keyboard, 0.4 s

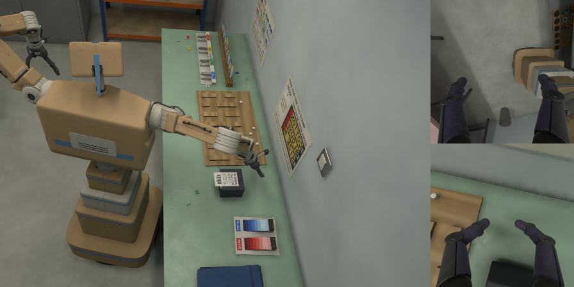R 442 1448 977, 52 84 16, 29 1 -96, 46, tips 0 -31 146, 0 31 147. L -661 1294 1352, 0 100 0, 99 0 -16, 126, tips 0 75 146, 0 -74 147. Base. Camera 1528, 12 79 60, 99 -15 0

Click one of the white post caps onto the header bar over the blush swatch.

R> a12 w96 q5 l1
